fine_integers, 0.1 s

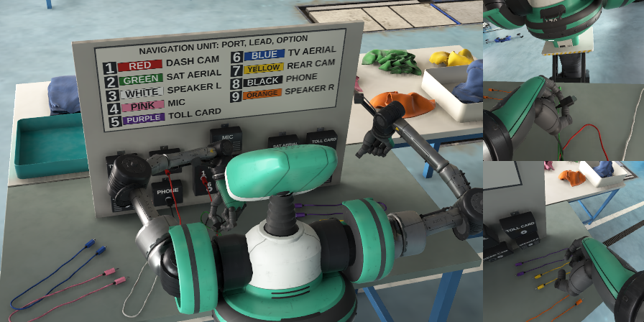R 459 -388 263, 11 40 -91, 62 -74 -26, 12, tips 17 28 106, 18 66 107, 6 43 75, -10 40 66, -21 39 60. L 378 64 138, -18 34 -92, 88 47 0, 6, tips 19 -32 107, 18 -60 108, 7 -45 62, -10 -43 56, -22 -42 50. Base. Camera -889 367 1272, 79 -23 -57, -25 -97 3
45886,-38772,26338,-26176,-8869,-3345,1159,1713,2819,10623,1752,6607,10745,639,4350,7454,-963,4002,6568,-2144,3900,6010,37800,6367,13773,-14348,-23857,-2874,571,1937,-3217,10660,1796,-6050,10814,673,-4526,6223,-1007,-4299,5572,-2186,-4160,5045,0,0,0

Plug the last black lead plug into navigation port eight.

45866,-38744,26358,-26167,-8870,-3348,1205,1707,2727,10644,1729,6621,10689,622,4332,7496,-968,4068,6521,-2127,3901,6025,38106,5112,13918,-17193,-22080,-3581,0,1835,-4267,10060,1995,-4900,10114,674,-4530,6174,-1007,-4399,5472,-2186,-4260,4995,11,-4,-2
